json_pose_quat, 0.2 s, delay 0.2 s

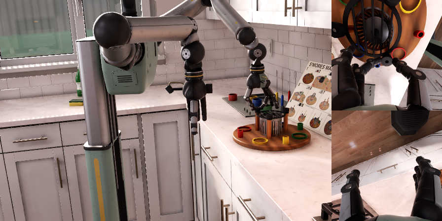R 338 -359 192, 0 0 -100, 0 100 0, 126, tips 0 -75 145, 23 74 147, 0 74 147, -23 74 147. L 566 71 130, 0 0 -100, -94 -34 0, 21, tips 0 21 144, 23 -78 145, 0 -18 146, -23 -77 145. Base. Camera 456 -1612 573, -16 95 -26, 99 15 -7
{"right": {"position": [0.338, -0.359, 0.192], "rotation": [0.001, -0.001, -1.000, 0.000], "gripper": 0.126, "thumb": [0.000, -0.075, 0.145], "index": [0.023, 0.074, 0.147], "middle": [0.000, 0.074, 0.147], "ring": [-0.023, 0.074, 0.147]}, "left": {"position": [0.566, 0.071, 0.130], "rotation": [0.002, -0.819, 0.574, 0.001], "gripper": 0.021, "thumb": [0.000, 0.021, 0.144], "index": [0.023, -0.078, 0.145], "middle": [0.000, -0.018, 0.146], "ring": [-0.023, -0.077, 0.145]}, "base": [0.000, 0.000, 0.000]}

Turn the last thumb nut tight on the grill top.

{"left": {"position": [0.565, 0.071, 0.130], "rotation": [0.000, -0.928, 0.372, -0.001], "gripper": 0.024, "thumb": [0.000, 0.022, 0.144], "middle": [0.000, -0.019, 0.146]}}
